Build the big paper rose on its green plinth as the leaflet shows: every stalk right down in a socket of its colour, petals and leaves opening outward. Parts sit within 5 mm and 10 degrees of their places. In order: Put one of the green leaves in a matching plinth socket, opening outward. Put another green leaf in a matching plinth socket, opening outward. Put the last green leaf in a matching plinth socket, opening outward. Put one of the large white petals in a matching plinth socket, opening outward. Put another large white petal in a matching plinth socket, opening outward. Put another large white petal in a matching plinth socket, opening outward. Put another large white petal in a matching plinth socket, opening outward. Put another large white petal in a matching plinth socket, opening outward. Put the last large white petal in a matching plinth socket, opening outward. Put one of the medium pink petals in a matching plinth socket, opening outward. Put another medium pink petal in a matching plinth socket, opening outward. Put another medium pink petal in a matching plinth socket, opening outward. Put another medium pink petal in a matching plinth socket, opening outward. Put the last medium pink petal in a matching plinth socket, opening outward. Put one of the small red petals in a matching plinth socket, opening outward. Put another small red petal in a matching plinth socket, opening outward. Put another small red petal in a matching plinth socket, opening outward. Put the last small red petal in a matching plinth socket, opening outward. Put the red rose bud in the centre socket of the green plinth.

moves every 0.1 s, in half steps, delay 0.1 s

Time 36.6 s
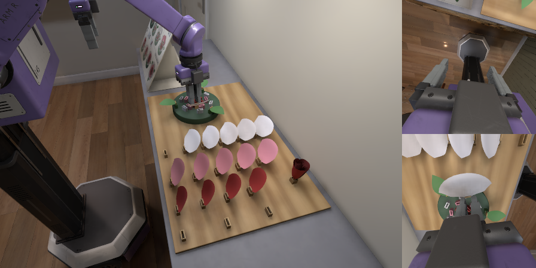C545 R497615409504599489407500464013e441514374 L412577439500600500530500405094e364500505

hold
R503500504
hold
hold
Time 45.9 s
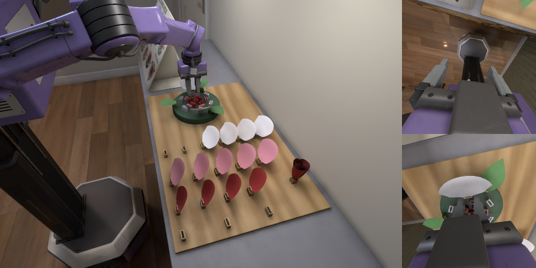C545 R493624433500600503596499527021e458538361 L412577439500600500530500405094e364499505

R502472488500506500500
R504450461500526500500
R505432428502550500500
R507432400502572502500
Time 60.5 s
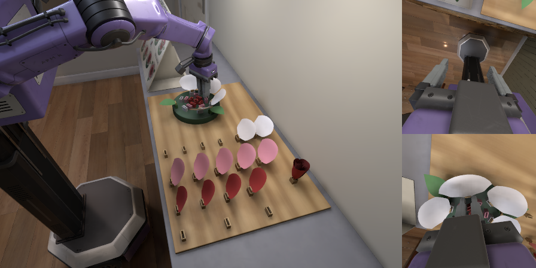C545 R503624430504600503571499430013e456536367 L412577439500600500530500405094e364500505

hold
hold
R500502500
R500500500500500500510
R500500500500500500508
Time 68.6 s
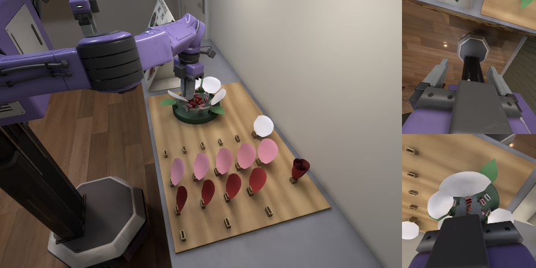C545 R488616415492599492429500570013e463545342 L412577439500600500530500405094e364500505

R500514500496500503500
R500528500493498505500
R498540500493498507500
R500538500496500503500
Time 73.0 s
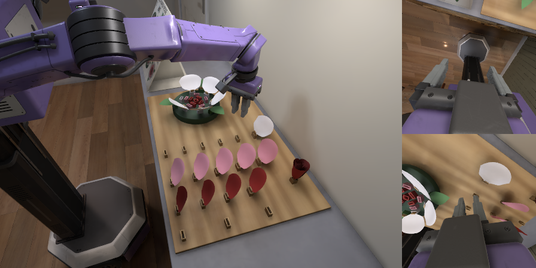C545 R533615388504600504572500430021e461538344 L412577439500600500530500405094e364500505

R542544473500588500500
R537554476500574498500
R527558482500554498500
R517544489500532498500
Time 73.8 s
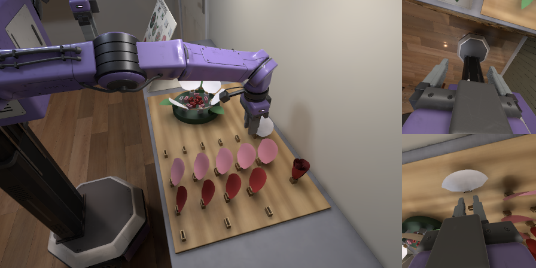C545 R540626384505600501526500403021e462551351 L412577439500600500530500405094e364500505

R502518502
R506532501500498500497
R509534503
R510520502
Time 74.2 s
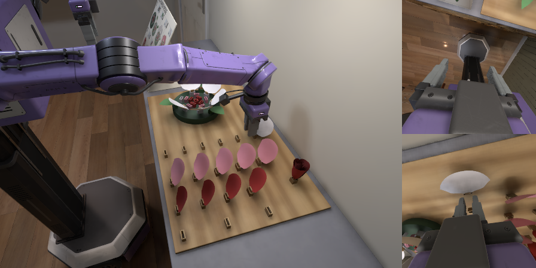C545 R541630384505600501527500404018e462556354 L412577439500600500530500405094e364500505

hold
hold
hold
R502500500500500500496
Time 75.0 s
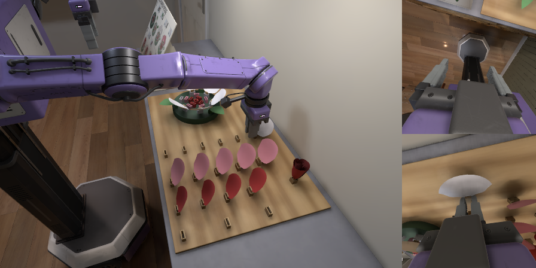C545 R541631384505600501527500404014e461560357 L411577439500600500530500405094e364500505

hold
hold
hold
R504490501501500496500
R500478500503500491500
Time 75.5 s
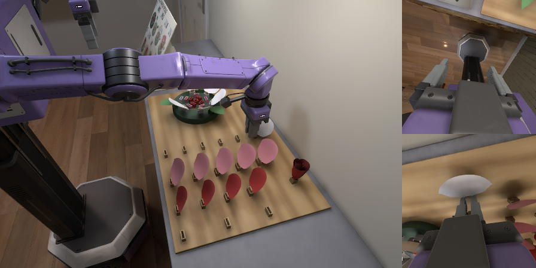C545 R541631384505600501527500404013e461559356 L412577439500600500530500405094e364500505

R500458500
R496438503503498493500
R482422513502478498500
R466414526500456500500e492422461
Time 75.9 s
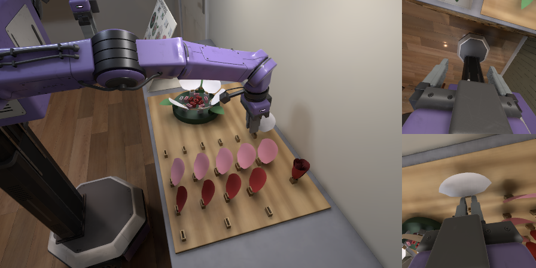C545 R541623384509600503530500405013e462546349 L412577439500600500530500405094e364500505

R451420538500434502500
R442436543500422502500
R436452546500416500500
R435464549500414500500
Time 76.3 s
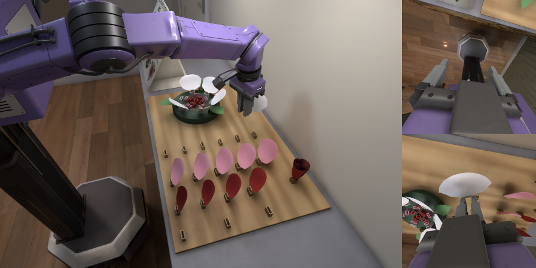C545 R532611391507600506567500425013e460534343 L412577439500600500530500405094e364500505

R433472549500414500500
R435478549500414502500
R435482549500414502500e498492486
R437484548500414502500e498498490
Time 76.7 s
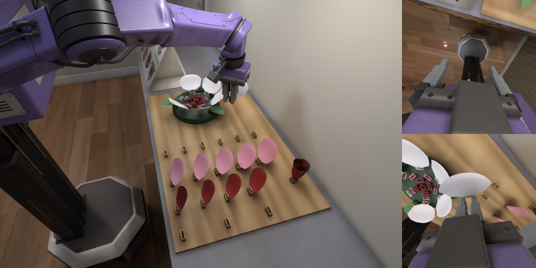C545 R520606400503600509595500468013e459530340 L412577439500600500530500405094e364500505

R436488546500414500500e501502492
R436490546500416500500
R434494547500416500500
R434498547500416502500
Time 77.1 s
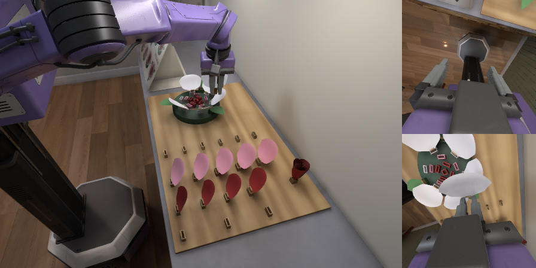C545 R509604408499600509598500519013e459530339 L412577439500600500530500405094e364500505

R434502547500414502500
R436506546500414502500e504516512
R436510544502414500500e508522515
R436516544502416500500
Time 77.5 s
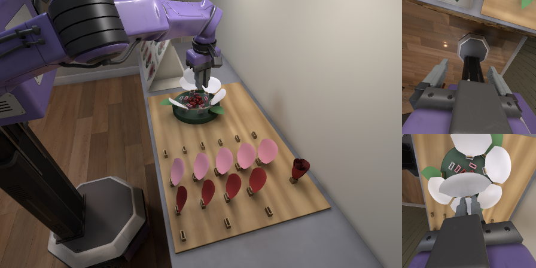C545 R498605416494600507576500565013e460532342 L412577439500600500530500405094e364500505

R436526544502416500500
R438536544500418502500
R449550536500432502500
R464556526500452500500
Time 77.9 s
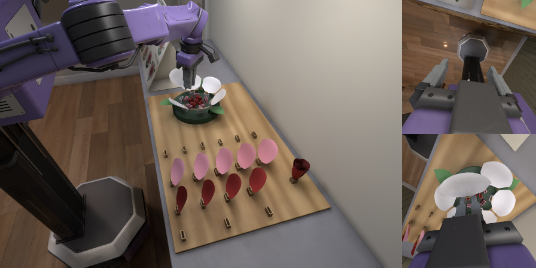C545 R488611423490599503536500593013e461536347 L412577439500600500530500405094e364500505

R482542513500474500500
R491522506
hold
hold
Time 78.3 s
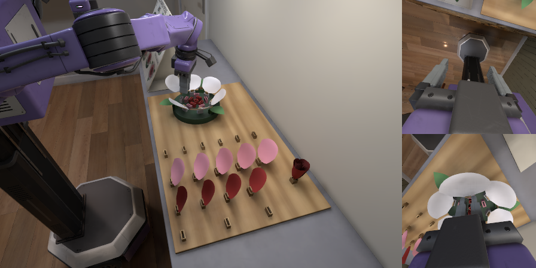C545 R485616425490599502525500597013e461539349 L412577439500600500530500405094e364500505

R500500500
R502502500
R502514500502500502500e503516495
R500528500503500504500
R500538500
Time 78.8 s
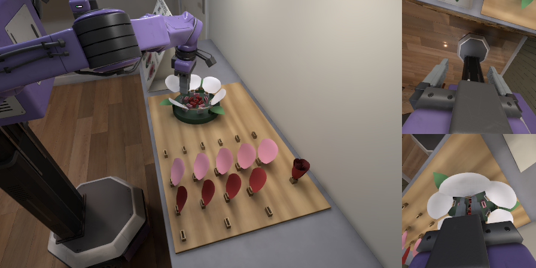C545 R485618425489599503525500597013e461541348 L412577439500600500530500405094e364500505

R500536500
R500530500498500490500
R500524500497500482500
R500516500497500482500
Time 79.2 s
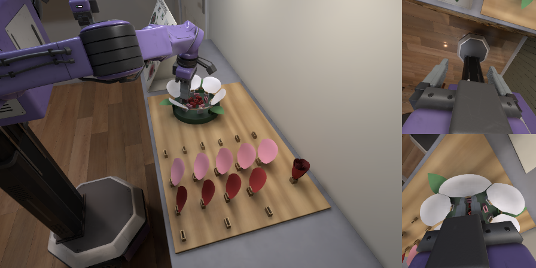C545 R485624425491600503525500597013e462543349 L412577439500600500530500405094e364500505

hold
hold
hold
R500502500
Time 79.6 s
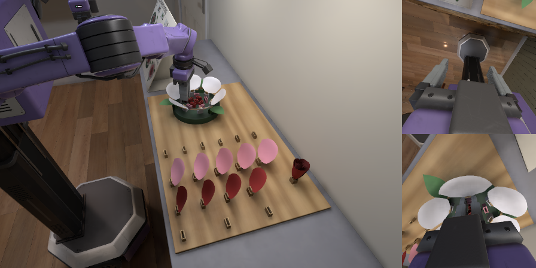C545 R485624425497600502525499597013e461542349 L411577439500600500530500405094e364500505

R500500500498500500510
R500500500498500500508
hold
hold
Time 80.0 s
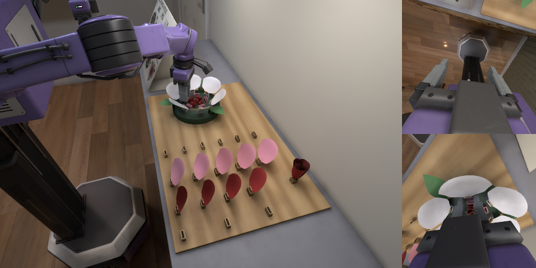C545 R485625425497600501525500597021e461542350 L412577439500600500530500405094e364500505

R500498498
R502488498
R505472493500504500500
R502446473500522500500e496466464
R498426448500544500500e492446438
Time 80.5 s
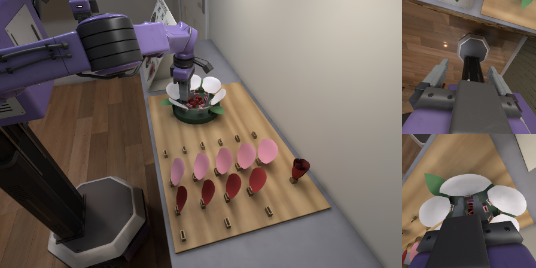C545 R486622425497600501526500596021e461539348 L412577439500600500530500405094e364500505

R492428422502566500500e487436415
R487442407500580502500e480438408
R485462401500586502500
R484474399501588504500
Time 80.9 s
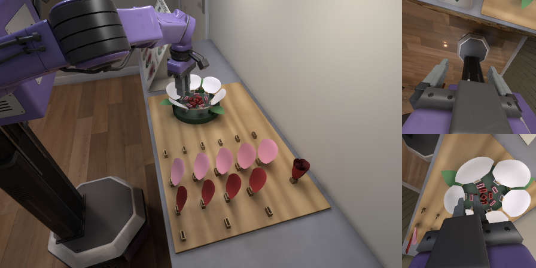C545 R484610412498600503561499580021e458529333 L412577439500600500530500405094e364500505

R484482399501588504500
R484488399501588504500e462468411
R486492399500588502500e458474413
R486496399500588502500e454480416
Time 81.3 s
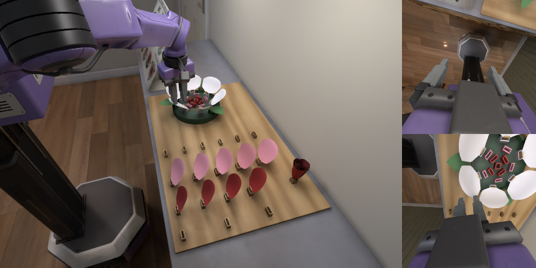C545 R482607395499600505592499539021e452522317 L412577439500600500530500405094e364500505

R486500399500588502500e451484419
R486504399500588502500e449490421
R486508399500588502500e447496421
R486512397500588502500e444500424
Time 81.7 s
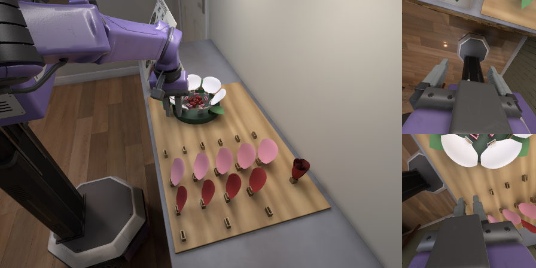C545 R480607377502600507599499487021e443520302 L412577439500600500530500405094e364500505

R486516397500588502500e442508426
R486520397500588500500e440516428
R486526397498588500500e441524432
R486534397498588500500e439528437
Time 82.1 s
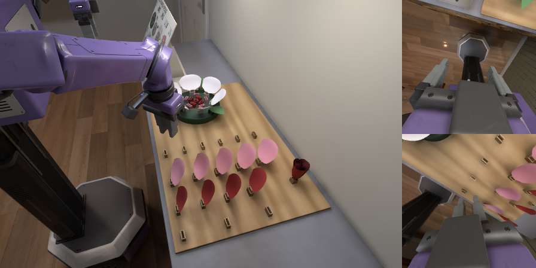C545 R478610359505600506579500439021e432523289 L412577439500600500530500405094e364499505

R486550399500588500500
R487564405500584500500
R490572425500564500500e473526472
R494570448498542500500e494524485
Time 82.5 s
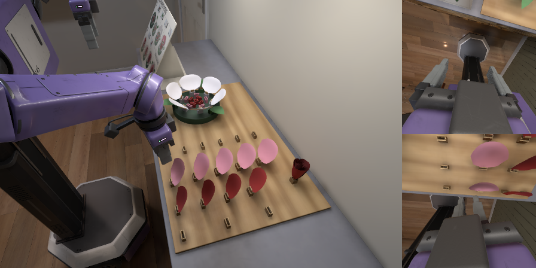C545 R475619343507600504539501408021e424528281 L412577439500600500530500405094e364500505

R496550474498522500500
hold
hold
hold
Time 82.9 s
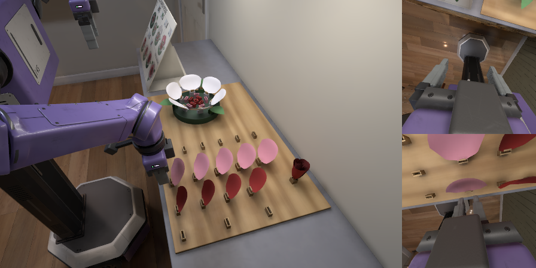C545 R475627338508600503526500403021e424531280 L412577439500600500530500405094e364499505

hold
R500500498
R502510500
R506528499
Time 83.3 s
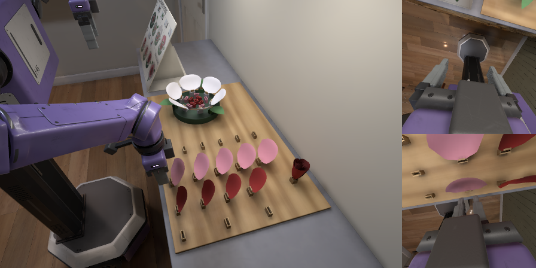C545 R475627338508600502526500403021e424531280 L412577439500600500530500405094e364499505

R508534501498498500497
R510526500
R510512502
hold
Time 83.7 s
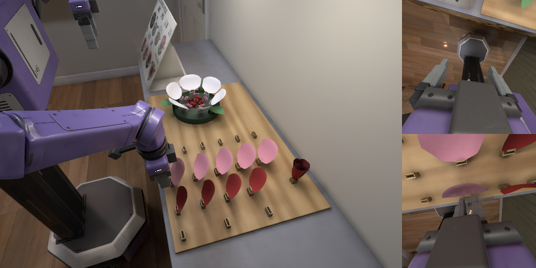C545 R476631338507600501527499404018e428533281 L412577439500600500530500405094e364499505

hold
hold
R500500500502500500496
hold
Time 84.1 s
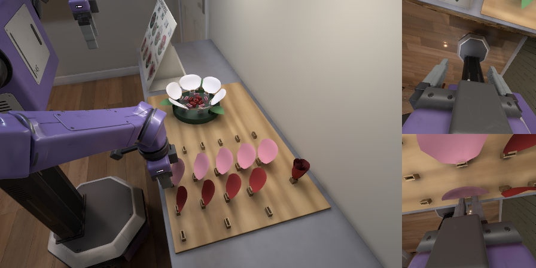C545 R476632338507600501527499404018e428533281 L412577439500600500530500405094e364499505

R502500500500500500496
hold
hold
hold
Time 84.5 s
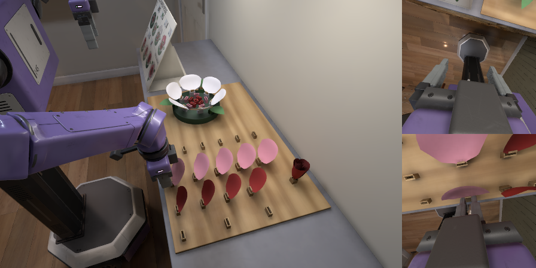C545 R476632338507600502527500404014e428533281 L411577439500600500530500405094e364499505

R502500502500500498497
R502500502500500498497
R502500502500500498497
R502500502502500500497
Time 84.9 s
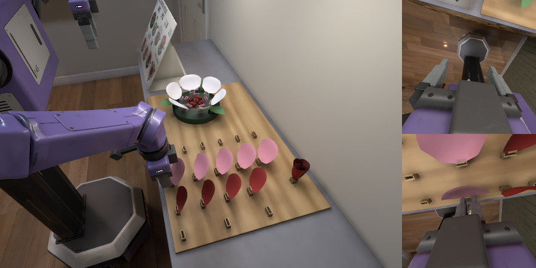C545 R476632338508600501527499404013e428533281 L411577439500600500530500405094e364499505

R502500500502500500497e495508495
R502500500500500500497e495510493
R502500500500500500497e497506496
R502500502500500500497
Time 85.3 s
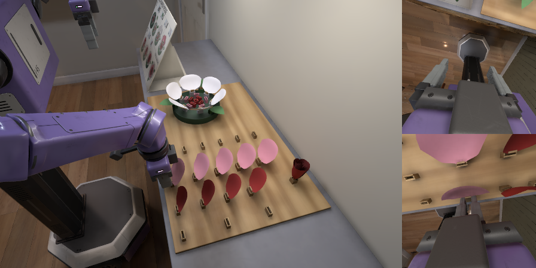C545 R476632338507600502527500404013e427534281 L412577439500600500530500405094e364500505

R502500502500500500497
R502500502500500498506
hold
hold
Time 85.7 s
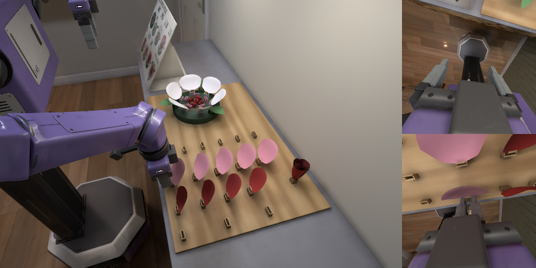C545 R476632338508600501527499404013e427533281 L412577439500600500530500405094e364500505

hold
R502490500501500496500
R500478500503500493500
R500460500
R499446506501496496500
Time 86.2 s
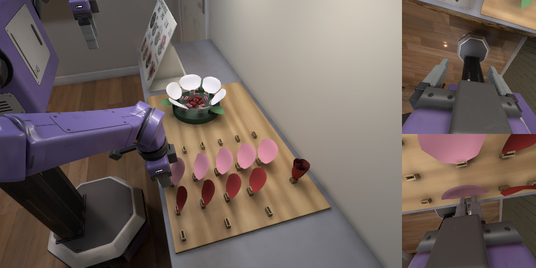C545 R476630338510599502527500404013e425532280 L412577439500600500530500405094e364500505

R503434534500472498500
R511430567500446500500
R517436593500424500500
R519448606500414500500
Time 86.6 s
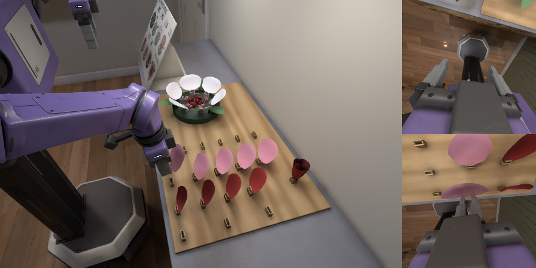C545 R477618345511599504545499411013e427527283 L411577439500600500530500405094e364500505

R517458611502410500500
R518464613502408500500
R516468613504408499500
R516472613504408499500
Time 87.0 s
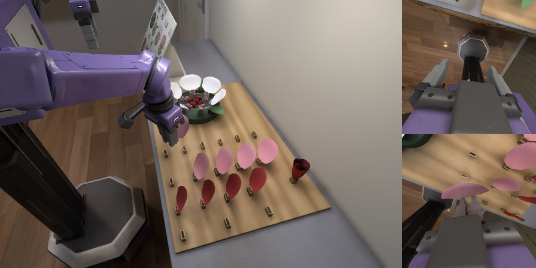C545 R480611363507599509584499446013e437522295 L412577439500600500530500405094e364500505

R518476613504408499500
R517480611502408500500
R517484611502410500500e557514580
R517486611502410500500
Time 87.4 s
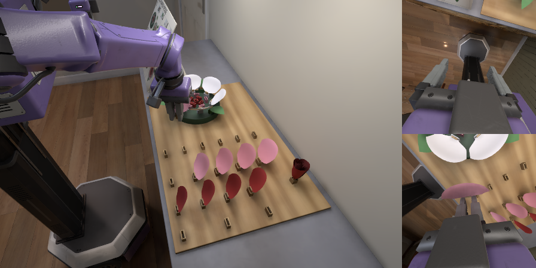C545 R483607382501599511600500498013e447521309 L412577439500600500530500405094e364499505

R517490609504410499500
R517494609504408499500
R517500609502408500500
R517508609502408500500e539548605
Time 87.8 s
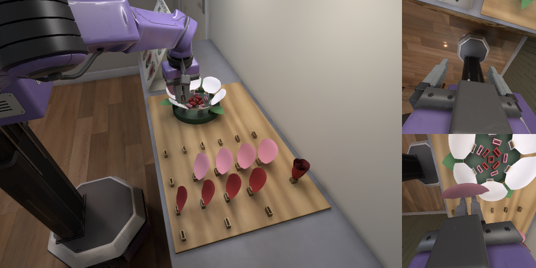C545 R486605401494599511587500550013e456525325 L412577439500600500530500405094e364499505

R517524609502410500500
R518540602502414500500
R515556581502432500500
R510562553502454500500
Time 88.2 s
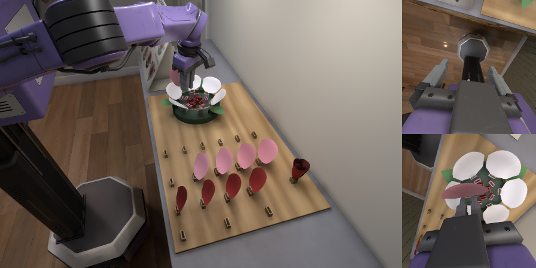C545 R489609419488599506549500587013e461536344 L412577439500600500530500405094e364500505

R506548525502476500500
R504526510
hold
R500500500500500498500
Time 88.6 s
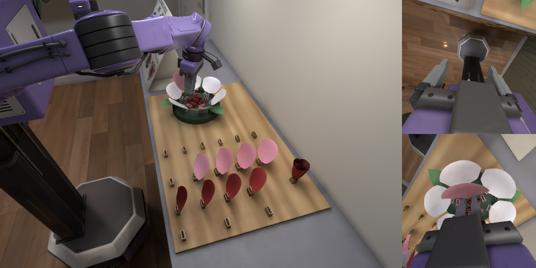C545 R490617425487599505535500594013e461540349 L412577439500600500530500405094e364500505

hold
hold
R500516500500500502500
R500530500503500504500
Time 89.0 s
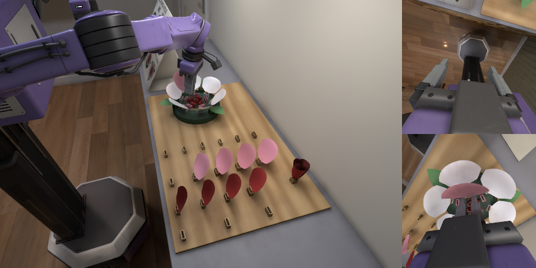C545 R490617425488599505535500594013e461540349 L412577439500600500530500405094e364500505

R500540500
R500536500500500500500
R500530500496500488500e501506504
R500524500492500477500e499494506
